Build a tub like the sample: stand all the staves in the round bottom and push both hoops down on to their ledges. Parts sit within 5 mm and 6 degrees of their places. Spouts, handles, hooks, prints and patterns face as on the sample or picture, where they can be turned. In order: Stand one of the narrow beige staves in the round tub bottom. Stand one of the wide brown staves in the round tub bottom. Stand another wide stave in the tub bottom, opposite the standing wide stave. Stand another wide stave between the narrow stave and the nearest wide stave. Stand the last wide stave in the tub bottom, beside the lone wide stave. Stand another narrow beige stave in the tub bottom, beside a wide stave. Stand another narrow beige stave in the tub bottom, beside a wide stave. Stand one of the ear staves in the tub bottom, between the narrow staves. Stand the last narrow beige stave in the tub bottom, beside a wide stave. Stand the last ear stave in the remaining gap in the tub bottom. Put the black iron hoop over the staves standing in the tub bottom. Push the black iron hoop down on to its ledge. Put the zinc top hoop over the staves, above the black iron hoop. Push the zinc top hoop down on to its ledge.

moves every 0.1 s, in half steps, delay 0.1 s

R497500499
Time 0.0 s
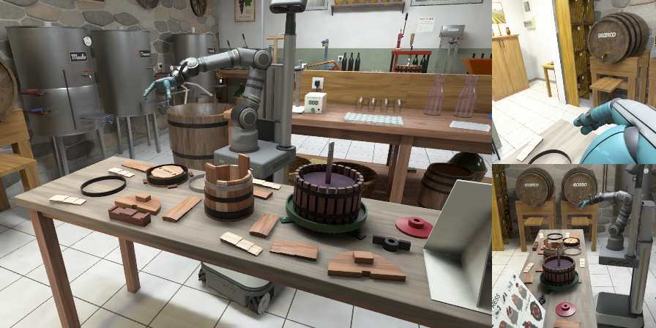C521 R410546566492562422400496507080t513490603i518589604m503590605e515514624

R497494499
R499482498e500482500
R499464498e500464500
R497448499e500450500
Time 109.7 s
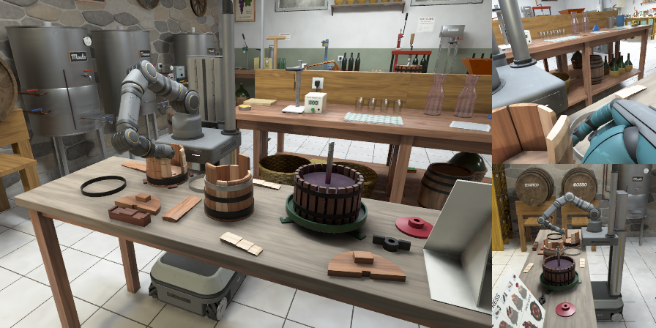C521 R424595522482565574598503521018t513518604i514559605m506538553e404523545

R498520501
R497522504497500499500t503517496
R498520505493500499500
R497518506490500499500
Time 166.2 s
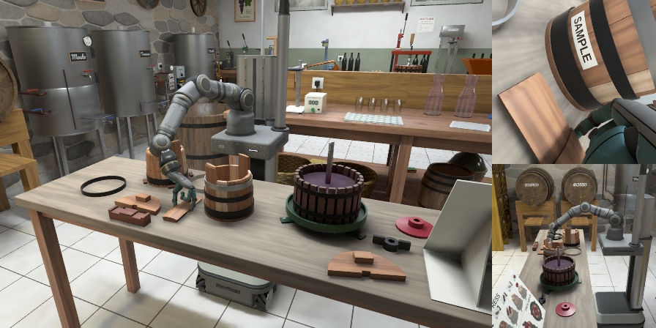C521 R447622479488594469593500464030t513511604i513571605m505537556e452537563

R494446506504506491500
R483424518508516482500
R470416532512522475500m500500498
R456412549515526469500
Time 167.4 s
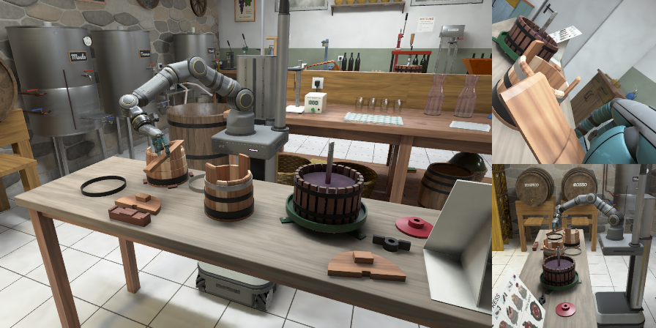C521 R427584505528595487563472428030t513511604i513571605m505537553e446521580

R454454559511526467500
R456460558511526467500
R458466557511526467500
R461470558510528467500
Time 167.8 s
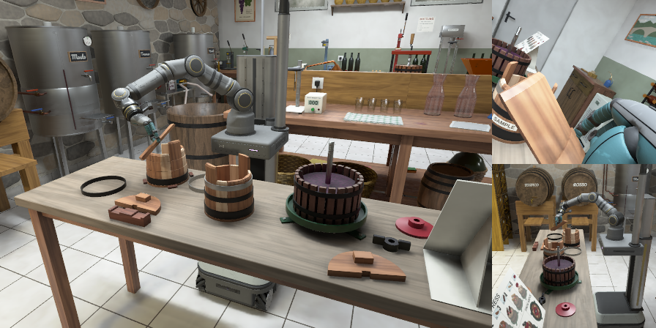C521 R418576516545588488542467416030t513511604i513571605m505537553e443519587

R461472558510528467500
R462476557510528467500
R462480557510528467500
R464484556509528466500
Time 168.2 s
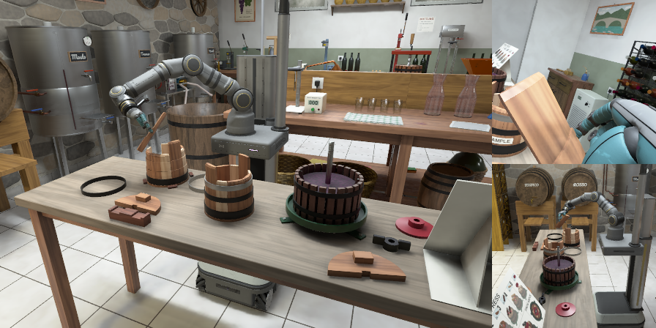C521 R412570526560578483519466408030t513511604i513570605m505537553e440519593

R467488557507528467500
R469494556507528467500
R469498556508528468500
R471502556508528468500
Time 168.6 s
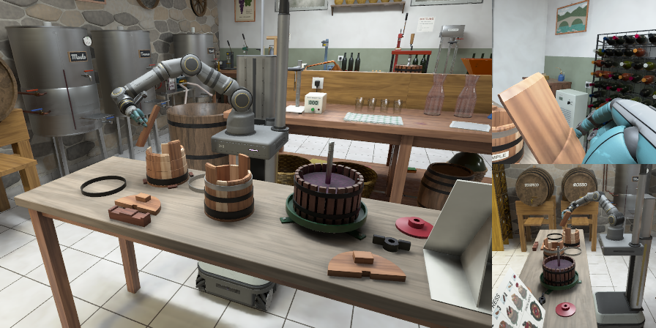C521 R406568535571566476497469405030t513511604i513570605m505537553e439519599

R473508555506528469500
R476514556505530468500
R478520555505530468500
R479528554505530468500
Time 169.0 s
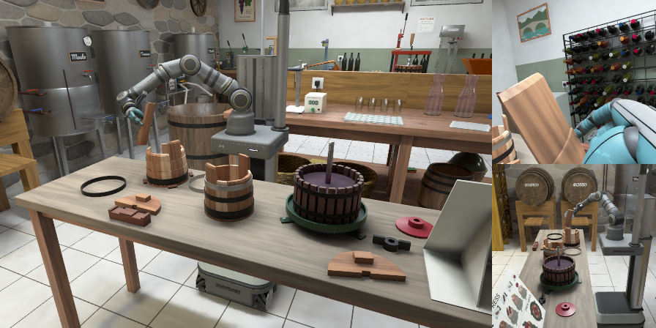C521 R401569547578550463470477407030t513511604i513570605m505537553e438519605

R484538554503530469500
R487552552503530469500
R494564549504530470500
R502574538503530471500
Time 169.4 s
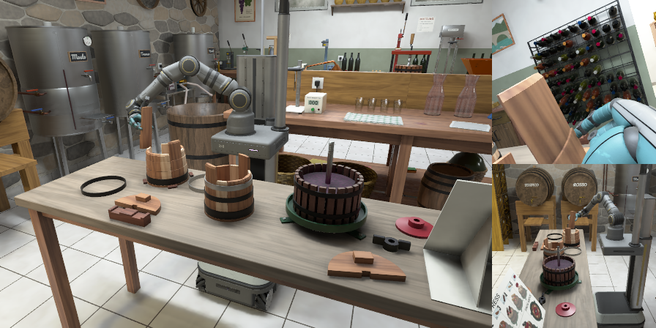C521 R398577557578535448449488415030t513511604i513570605m505537553e436520611

R512576526502528474500
R516566509502522478500
R517546498503516485500
R511524494
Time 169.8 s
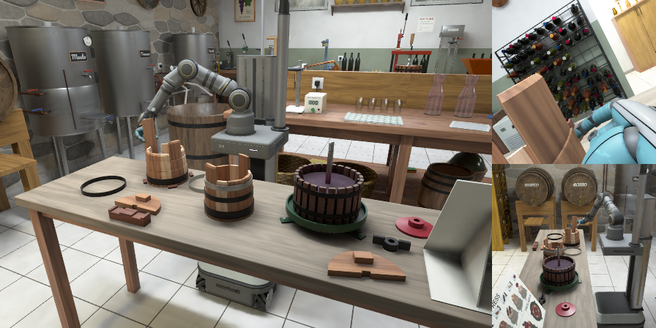C521 R399590561573523436434498425030t513511604i513570605m505537553e434524615

R505510497
hold
hold
hold
hold
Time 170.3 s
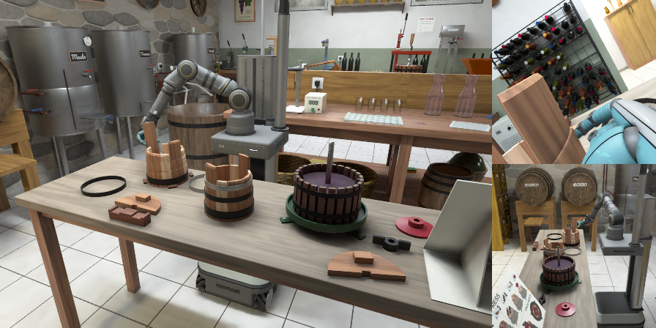C521 R400592560572522434432500426030t513511604i513570605m505537553e434524615

hold
R501498497
hold
R501498497
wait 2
R509502491
R517504484
R518508483
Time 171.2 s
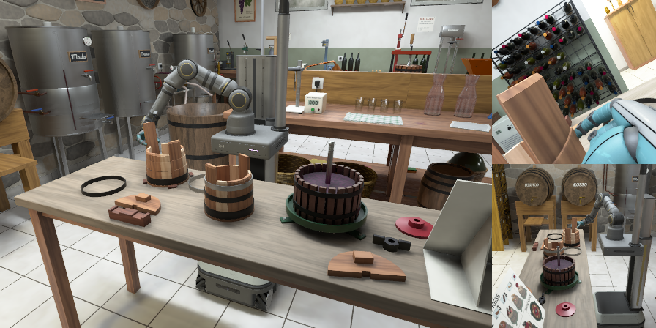C521 R401592559572522434432500426030t513511604i513570605m505537553e434524615

R515512485
R509516491
R504518495499500498500
R502518499
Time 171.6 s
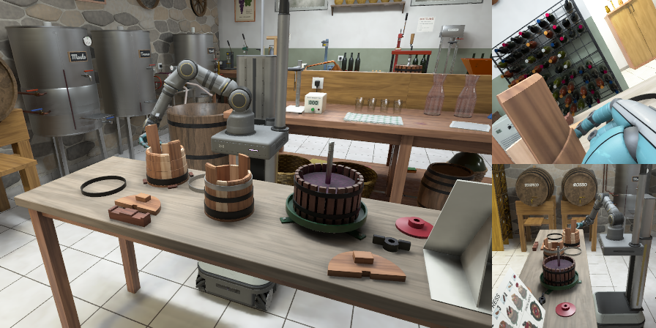C521 R404594557572522434432500426030t513511604i513570605m505537553e434524614

R500518500
R501520497501500502500
R503522496503500505500
R504522495506500506500
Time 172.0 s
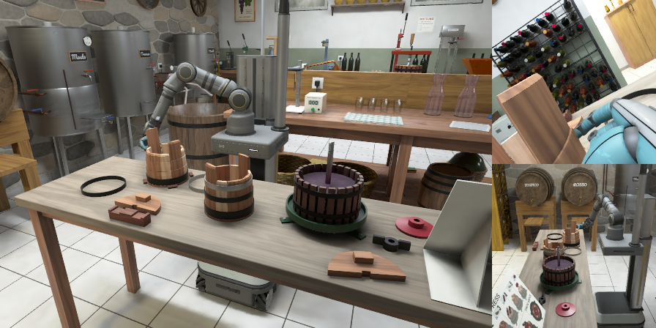C521 R404598557572522434432500426030t512511604i513570605m505537553e433527615

R504518495506500506500
R504514495506500506500
R503510496505500504500
R501506497
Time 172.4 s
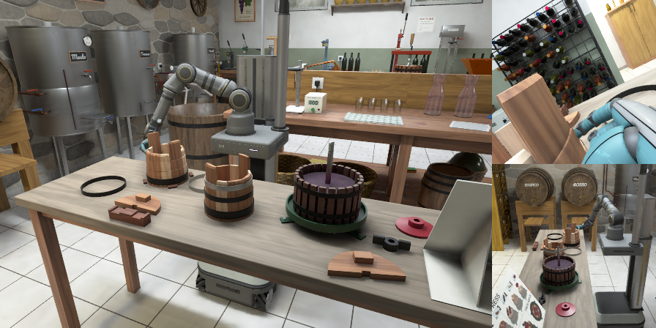C521 R405602556571527435432500426030t513511604i513571605m505537553e432528614

hold
hold
hold
Rt500509500i500492500
Rt500499500i500500501
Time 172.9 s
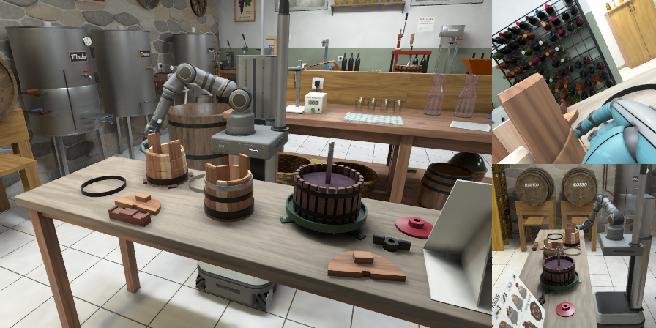C521 R405602556571528435432500426030t513511604i513570605m505537553e432528614

Ri500501500
Rt500499500i500501500
Rt500498500i500501500
Rt500498500i500502500
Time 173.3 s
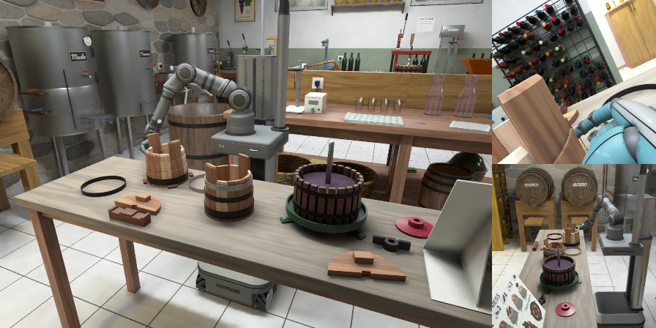C521 R405602556571528435432500426033t512509604i513573606m505537553e432528614

Rt500492500i500507500m500500503
Ri500507499m500500505
Rt500495500i500504499m500499506
Rt501499500i500499500m500500505
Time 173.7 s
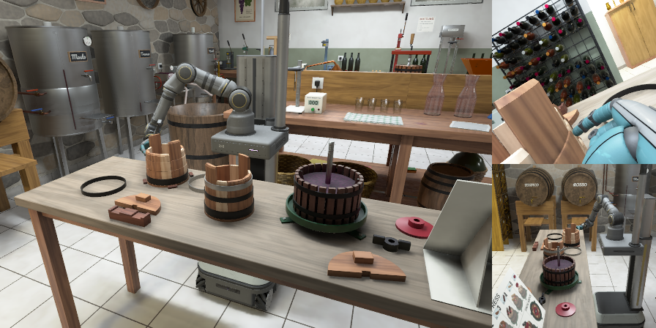C521 R405602556571528435432500426043t512502604i513579605m505537557e432528614

Ri500498500m500500504
R498498501
R490494507m500500502
R482488517
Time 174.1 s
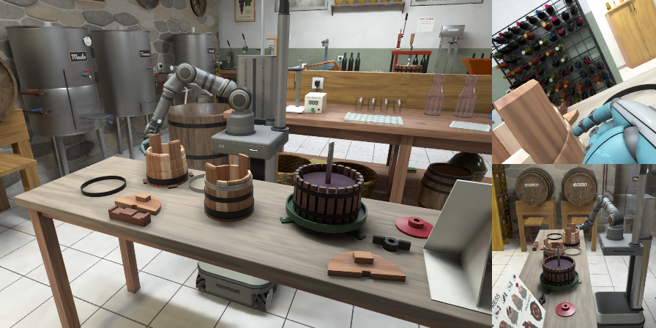C521 R405602556571528435432500426043t513501604i513577605m505536561e432528614

R473484526
R468482529
R472484524
R484490513
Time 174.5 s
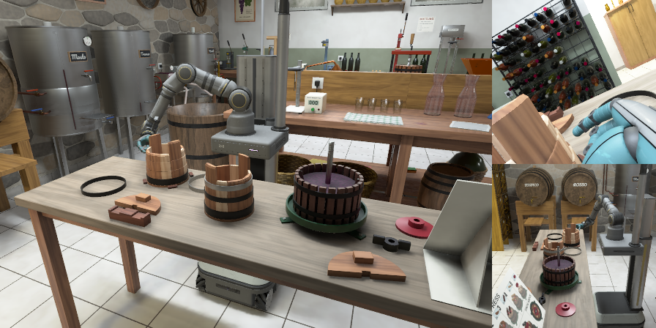C521 R399599561571528435432500426042t513502604i513577605m505536562e432528615

hold
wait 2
Rt500499500m500500501
Rt500497500i502504500m500501510
Rt500493500i504508500m499509527
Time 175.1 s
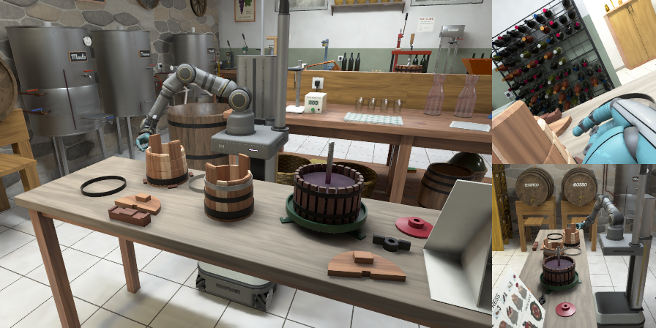C521 R398599562571528435432500426043t513501604i513577605m505536563e432528616

Rt500490499i505510499m499533539
Rt500491499i505506500m500550533
Ri504504499m501539517
Rm501527503
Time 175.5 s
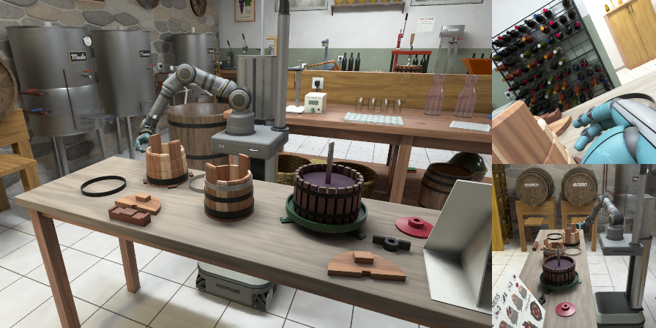C521 R398599562571528435432500426076t513491604i518587605m504572605e432528616

hold
hold
R488476504507496505500t500505501i500491501m501492500
R480450504515494510500t500511501i500485501m501488500
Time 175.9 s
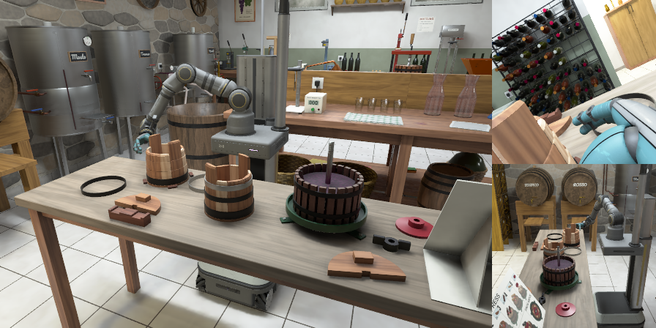C521 R398598562571528435432500426080t513490603i520588604m505589605e432528616

R485420485523490517500t500514501i500485501m500488500
R499406460525488521500t500513500i500488500m500488500
R513408441527486524500t500511500i500488500m500488500
R520420432526486527500t500512500i500488500m500488500
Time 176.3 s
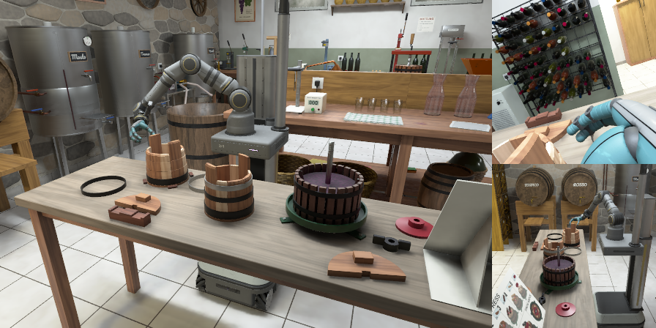C521 R396584559571545445437504422055t513505605i520571605m505573605e438518612

R526438429526484527500t500513500i500493500m500489500
R527452428524484528500i500495500m500495500
R529466427523484531500t500503500i500497500m500495500
R527476433521486530500i500499500m500499500
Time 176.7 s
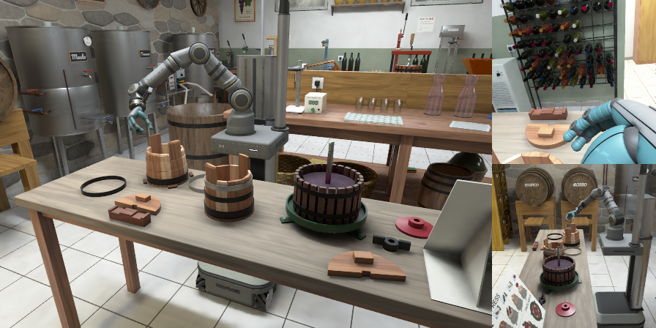C521 R400575548566563459444506418033t513516605i520562605m505562605e448507605

R519486456513490520500t500503499i500497499m500496499
Rt500502500i500499500m500499500
Rt500504499i500498499m500498499
R500500500t500509499i500496500m500496499
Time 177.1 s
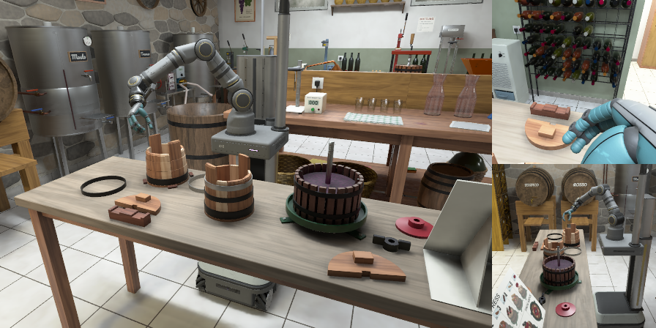C521 R404572539559575470449506415027t513519604i520559605m505559605e454503601

Rt499500500i500501500m500501500
hold
Rt500496501 B500494500
B499482500
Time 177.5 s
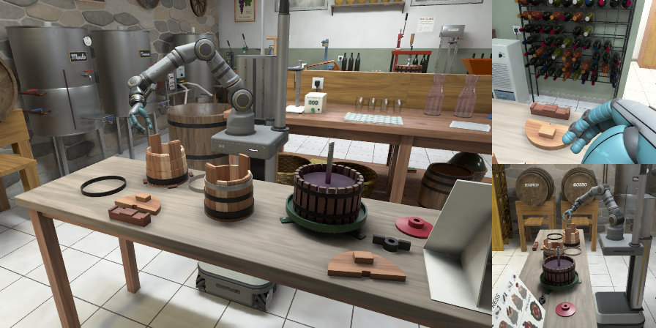C521 R404572539559575470448506415024t513521604i520558605m505559605e454503601

Rt500499500 B499469500
B498458499
B498449499
B498442500
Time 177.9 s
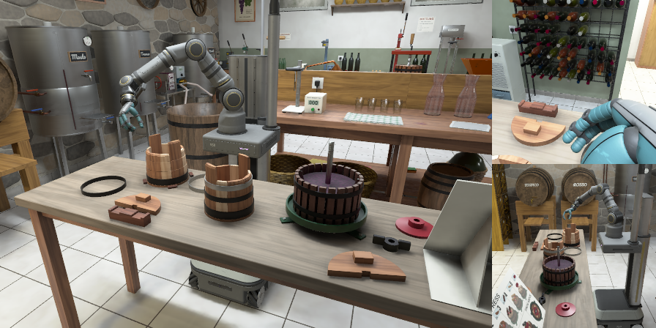C521 R391572545559575470448506415028t513519604i520560605m505560605e443503606

B498437500
B497435499
B497436499
B497440499
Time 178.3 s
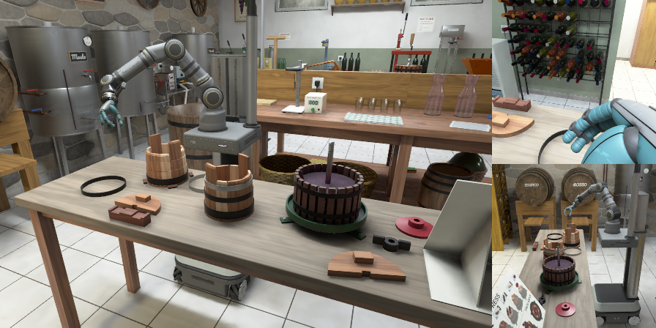C521 R366572557559575470448506415028t513519604i520560605m505560605e419503617

B498446500
B498454500
B499465500
B499477500
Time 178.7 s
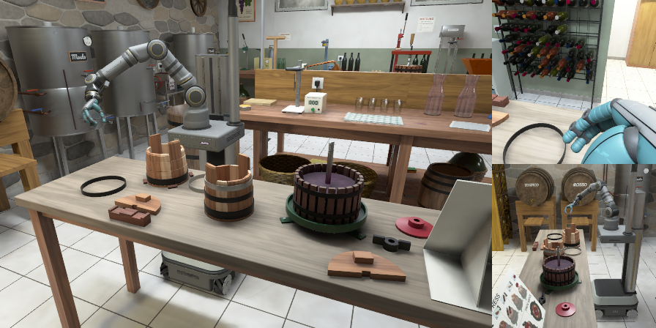C521 R345572567559574470448506415028t513519604i520560605m505560605e398503627

B499489500
hold
hold
hold
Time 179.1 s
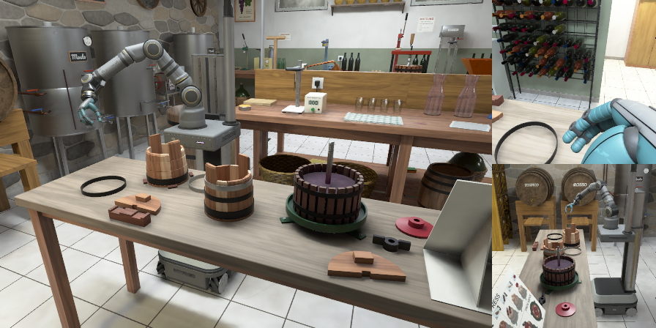C521 R342572568559575470448506415028t513519604i520560605m505560605e392503630

hold
R510500476506494511500
R522502452512490523500
R530506434515486533500
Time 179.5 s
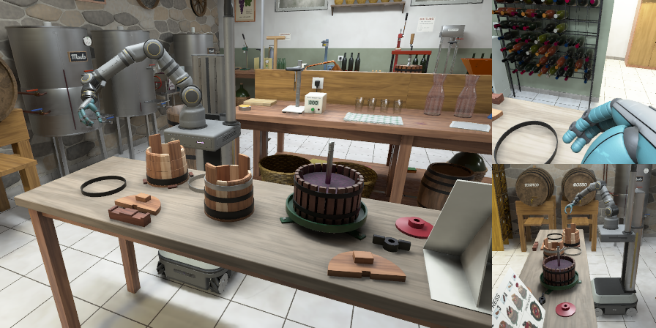C521 R343572566557577472450506414028t513519604i520560605m505560605e393503629

R531512431515484533500
R531522431514484534500
R533530430514484534500
R533540430512484535500
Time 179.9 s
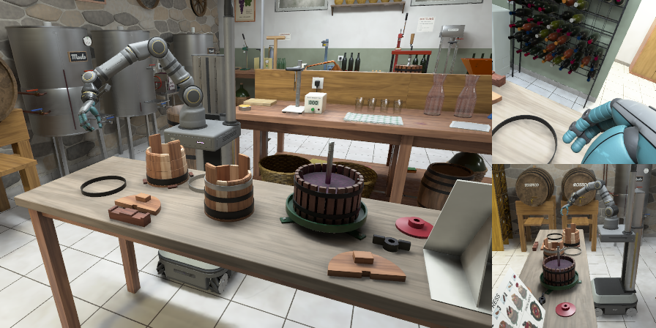C521 R348575555543589484456505410028t513519604i520560605m505560605e397501624

R534550429509484534500
R534562427509484534500
R534570427509484534500
R530576429508486532500
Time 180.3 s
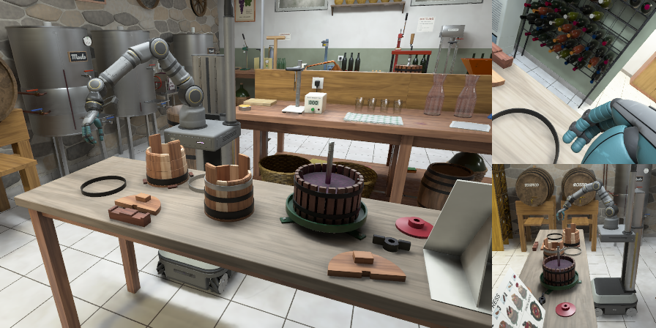C521 R353584542524597494465503406028t513519604i520560605m505560605e399502618

R526576434505486529500
R518566440504488525500
R510554451503490519500
R504532470502494512500
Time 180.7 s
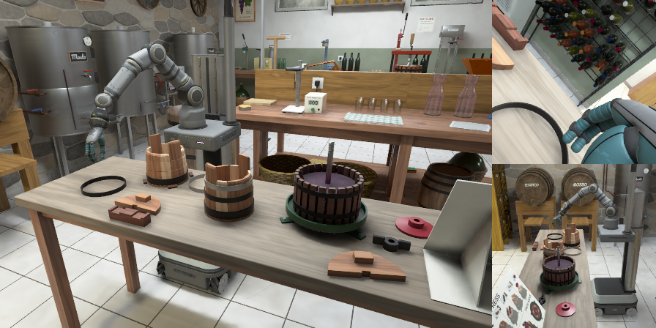C521 R358599529504600500475501403028t513519604i520560605m505560605e398508609

hold
hold
hold
R500500500
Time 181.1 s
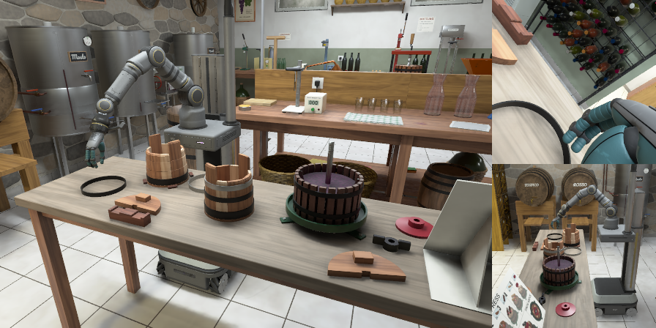C521 R358602526500600500476500403028t513519604i520560605m505560605e398510605

hold
hold
hold
R499500503
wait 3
R499512478
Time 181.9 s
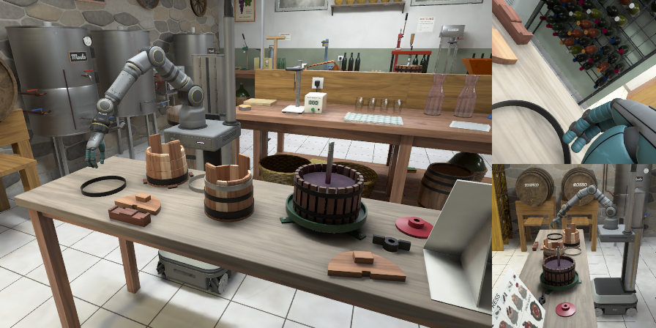C521 R358602526500600500476500403028t513519604i520560605m505560605e398510605

R498526454
R497538427
R496542413
R498546412
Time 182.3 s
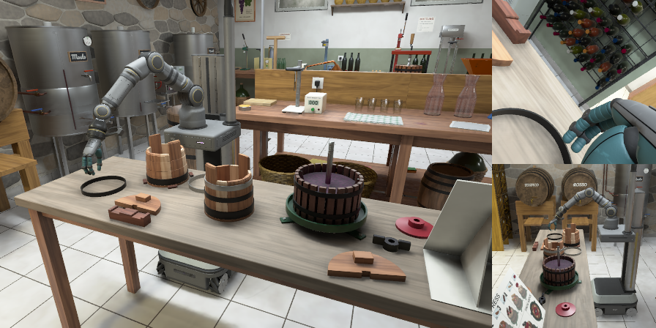C521 R358607517500600501476501403028t513519604i520560605m505560605e397516599

R498550421498500501500
R498552446
R498552471
R499542489
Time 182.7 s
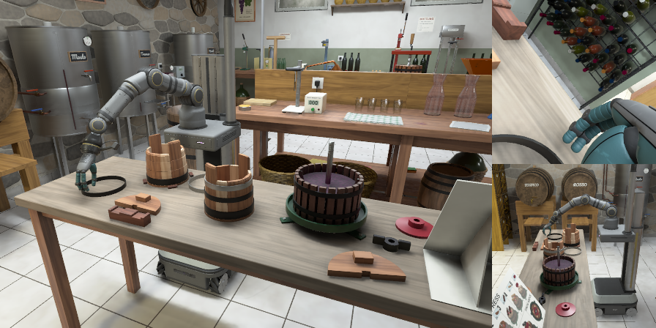C521 R358616505500600501477501403028t513519604i520560605m505560605e398531588

R498530496
R497516499
hold
hold
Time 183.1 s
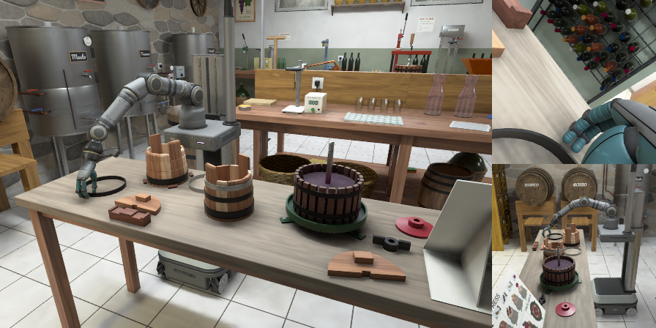C521 R358622503500600500476500403028t513519604i520560605m505560605e397536587

hold
Rt500505500i500496500m500496500
hold
Ri500496500m500495500
Rt500504500i500496500m500495500
Rt500503500i500496500m500495500
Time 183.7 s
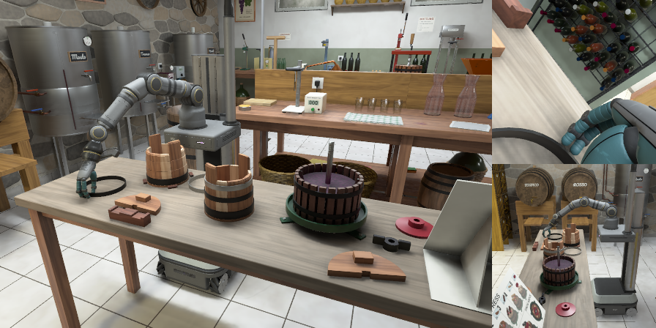C521 R358622503500600500476500403020t513523604i520556605m505556605e397536587

Rt500503500i500496500m500495500
Rt500504500i500496500m500495500
Rt500504500i500496500m500495500
Rt500504500i500496500m500495500
